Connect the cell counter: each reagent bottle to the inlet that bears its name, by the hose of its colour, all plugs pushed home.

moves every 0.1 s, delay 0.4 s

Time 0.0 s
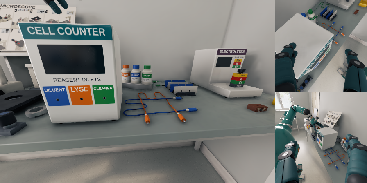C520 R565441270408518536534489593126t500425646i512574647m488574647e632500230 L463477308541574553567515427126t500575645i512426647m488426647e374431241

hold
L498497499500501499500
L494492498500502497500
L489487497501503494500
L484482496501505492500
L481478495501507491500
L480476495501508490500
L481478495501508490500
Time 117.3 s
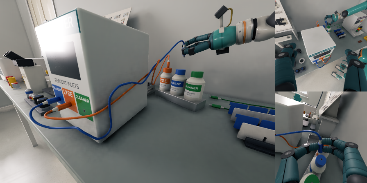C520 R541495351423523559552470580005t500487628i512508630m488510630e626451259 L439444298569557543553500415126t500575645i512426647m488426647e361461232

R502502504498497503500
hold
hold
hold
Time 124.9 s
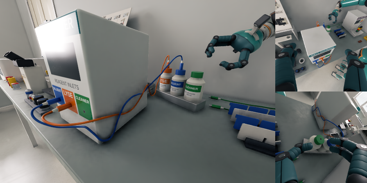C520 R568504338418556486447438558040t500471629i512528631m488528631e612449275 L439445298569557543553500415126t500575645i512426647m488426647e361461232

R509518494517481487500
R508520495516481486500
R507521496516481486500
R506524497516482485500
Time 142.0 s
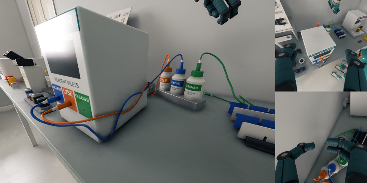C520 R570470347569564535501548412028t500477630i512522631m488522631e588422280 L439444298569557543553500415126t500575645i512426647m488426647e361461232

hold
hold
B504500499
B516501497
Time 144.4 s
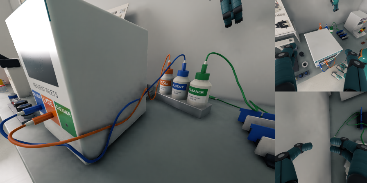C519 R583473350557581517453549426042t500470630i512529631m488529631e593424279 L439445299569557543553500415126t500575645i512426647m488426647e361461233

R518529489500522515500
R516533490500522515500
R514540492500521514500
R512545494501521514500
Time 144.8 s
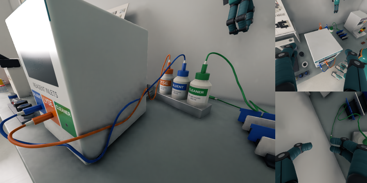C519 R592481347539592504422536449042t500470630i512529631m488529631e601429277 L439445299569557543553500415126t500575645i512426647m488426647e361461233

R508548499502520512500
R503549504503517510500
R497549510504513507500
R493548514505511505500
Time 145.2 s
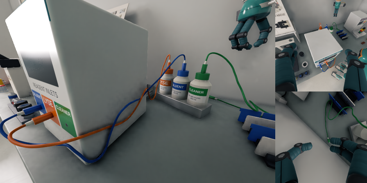C519 R598497343518598495404517477042t500470630i512529631m488529631e609437274 L439445299569557543553500415126t500575645i512426647m488426647e361461233

R489546518506508503500
R487543520507505502500
R486537521507503501500
R486531520507501500500
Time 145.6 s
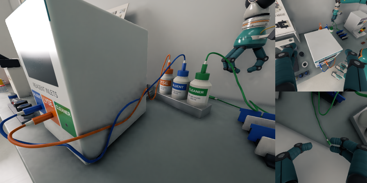C519 R597521346503600497400503504042t500470630i512529631m488529631e613449275 L439445299569557543553500415126t500575645i512426647m488426647e361461233

R489522515505500500500
R493515510503499499500
R497508505
R499503501501500500500
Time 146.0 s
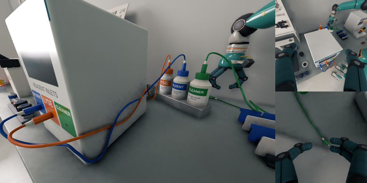C519 R592536353500600505400500509042t500470630i512529631m488529631e610456279 L439445299569557543553500415126t500575645i512426647m488426647e361461233

R500500500
hold
hold
R499502501500497500500
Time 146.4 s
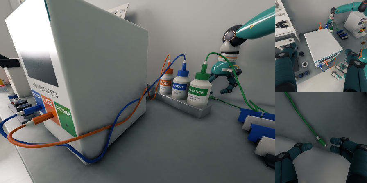C519 R589542357501600509400500509042t500470630i512529631m488529631e607460282 L439445299569557543553500415126t500575645i512426647m488426647e361461233

R499503502500495500500
R499504502500495500500
R500505502500496500500
R500506501500497500500
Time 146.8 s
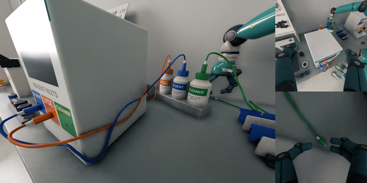C519 R589542357501600510400500508042t500470630i512529631m488529631e607460282 L439445299569557543553500415126t500575645i512426647m488426647e361461233

R500505501500498500500
R500505501
R500505500
R500505500
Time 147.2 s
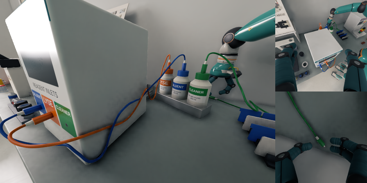C519 R589544358500600510400500501042t500470630i512529631m488529631e607461283 L439445299569557543553500415126t500575645i512426647m488426647e361461233

R500505500
R500505500
R500505500
R500504500
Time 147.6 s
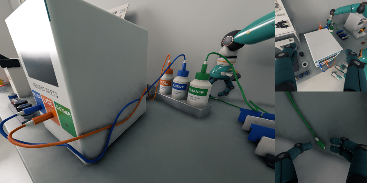C519 R588546358500600510400500500042t500470630i512529631m488529631e606463283 L439445299569557543553500415126t500575645i512426647m488426647e361461233

R500504500
R500503500
R500503500
R500502500
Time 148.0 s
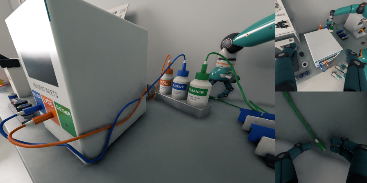C519 R588548358500600510400500500042t500470630i512529631m488529631e606464284 L439445299569557543553500415126t500575645i512426647m488426647e361461233

R500503500
R500503500
R500503500
R501504500
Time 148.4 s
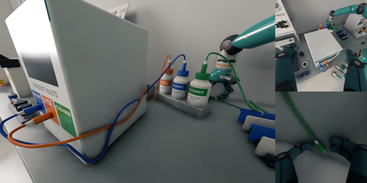C519 R588549358500600510400500500042t500470630i512529631m488529631e606465284 L439445299569557543553500415126t500575645i512426647m488426647e361461233

R500500500
hold
R501500500
hold
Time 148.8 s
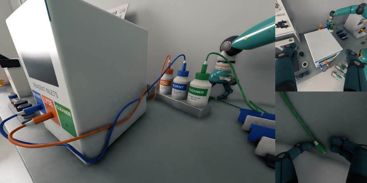C519 R588550358499600510400499500042t500470630i512528630m488529631e606465284 L439445299569557543553500415126t500575645i512426647m488426647e361461233

Ri500500501
hold
Rt500506500i500496501m500496500
Ri500495500m500495500
Ri500495500m500495500
Rt500503500i500495500m500495500
Ri500495500m500495500
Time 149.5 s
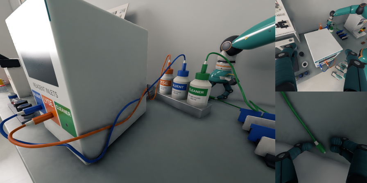C519 R588550358500600510400500500042t500470630i512529630m488529631e606465284 L439445299569557543553500415126t500575645i512426647m488426647e361461233

Rt500502500i500495500m500495500
Rt500502500i500495500m500495500
Rt500503500i500495500m500495500
Rt500504499i500495500m500495500
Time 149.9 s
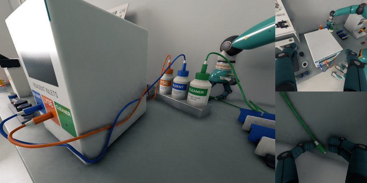C519 R588550358500600510400500500031t500475630i512524630m488524631e606465284 L439445299569557543553500415126t500575645i512426647m488426647e361461233

Ri500495500m500495500
Rt500504500i500495500m500495500
Rt500504500i500495500m500495500
Rt500504500i500495500m500495500
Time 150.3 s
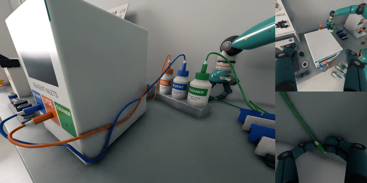C519 R588550358500600510400500500023t500478630i512518630m488518631e606465284 L439445299569557543553500415126t500575645i512426647m488426647e361461233

Rt500498500i500495501m500500499
Ri500495501m500501500
Ri500495500
Rt500506497i500497498m500496498
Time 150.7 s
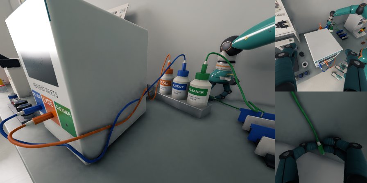C519 R588550358500600510400500500014t500482630i512513630m488513631e606465284 L439445299569557543553500415126t500575645i512426647m488426647e361461233

Rt500518491i500490493m500487493
Rt500526483i500484487m500480487
Rt500525482i500482486m500479486
R500499500i500482487m500478486
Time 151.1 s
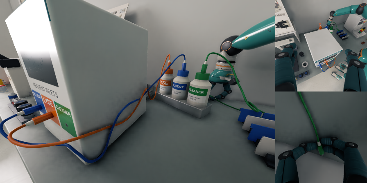C519 R588550358500600510400500500013t500480630i512507631m488513631e606465284 L439445299569557543553500415126t500575645i512426647m488426647e361461233

R500496500t500524481i500482487m500477485
R500491500i500482488m500476485
R500485500t500524481
R500482500t500523481i500482488m500476485
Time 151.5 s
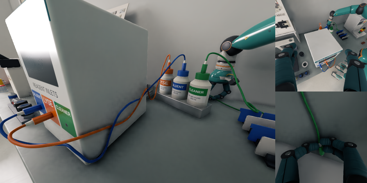C519 R588550358500600510400500500004t500487628i512504628m488511630e606465284 L439445299569557543553500415126t500575645i512426647m488426647e361461233

R499481500t500521484i500484490m500478487
R499483500t500519486i500486491m500480488
R500489500m500480488
Rt500520486i500486491
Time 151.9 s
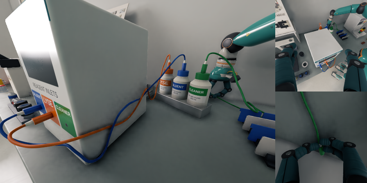C519 R588546358500600510400500500002t500488629i512503629m488511631e606463283 L439445299569557543553500415126t500575645i512426647m488426647e361461233

hold
hold
R497500496500498500500
R495501492500496500500
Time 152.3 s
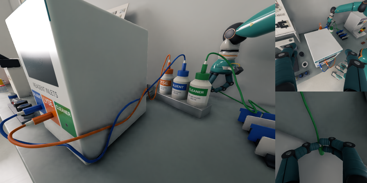C519 R588539358500600510400500500002t500487630i512503629m488510632e607460283 L439445299569557543553500415126t500575645i512426647m488426647e361461233

R493503488500491500500
R491506486500487500500
R492509488500484500500
R495511492500482500500
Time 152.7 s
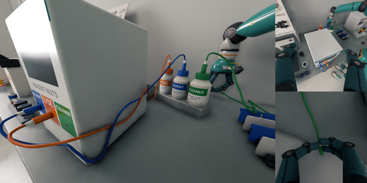C519 R588539357500600510400500498002t500487630i512503630m488510632e608459282 L439445299569557543553500415126t500575645i512426647m488426647e361461233

R497512495499482499500
R499512497500483499500
R499512499500488500500
R500511499500493500500
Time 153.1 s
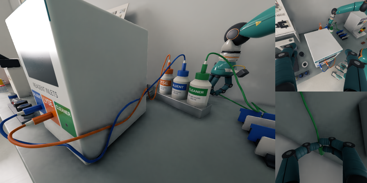C519 R585542352498599510402500482002t500488630i512503630m488510632e611459280 L439445299569557543553500415126t500575645i512426647m488426647e361461233

R500509500t500521484i500485489m500479487
R500506500m500480487
Rt500514489i500493493m500487491
R500501500t500501497i500508499m500501497
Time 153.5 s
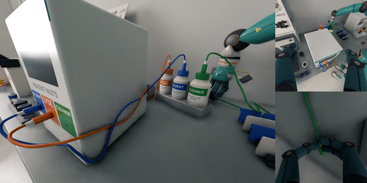C519 R584547351496600509409500459002t500488630i512503630m488510632e611462279 L439445299569557543553500415126t500575645i512426647m488426647e361461233

Rt500490499i500518500m500511498
Rt500488500i500519501m500512499
Rt500488501i500516501m500512500
Rt500495501i500507501m500505501
